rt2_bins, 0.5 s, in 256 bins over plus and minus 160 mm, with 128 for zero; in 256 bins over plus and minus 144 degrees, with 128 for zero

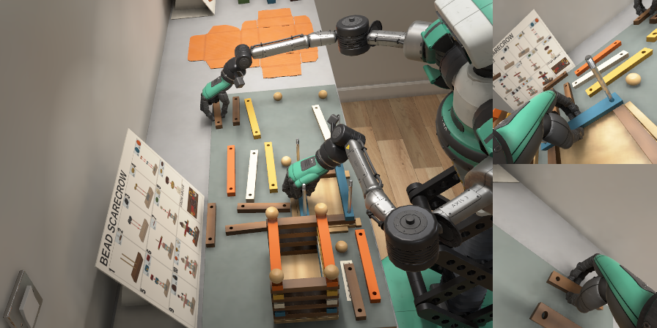R 713 -390 869, 1 1 -100, 100 3 1, 16, tips 14 29 124, 25 60 126, 6 61 125, -10 41 57, -21 38 54. L 480 14 895, 3 -5 -100, -100 1 -3, 17, tips 15 -30 124, 24 -62 125, 6 -62 125, -10 -40 64, -19 -35 60. Base. Camera 553 983 1886, 5 -74 -67, -100 2 -10

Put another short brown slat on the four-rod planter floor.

0 103 169 169 128 128 136 251 128 128 128 128 128 128 128 128 128 128 128 128 128 128 128 129 130 154 128 128 127 200 127 140 131 129 120 130 129 122 130 128 128 128 128 128 128 128 128 128
